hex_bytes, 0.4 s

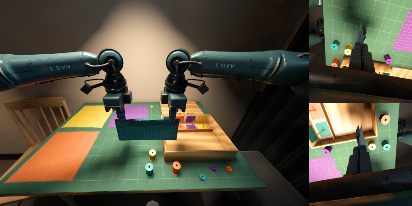R 66 256 308, 0 100 0, 6 0 -100, 2. L -123 255 304, 0 100 -1, 0 1 100, 2. Base. Head -1 31. Camera 1257, 0 52 86, 100 0 0

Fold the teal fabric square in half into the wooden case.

800800800800800800FFF800800800800800800F937FD76F800800800
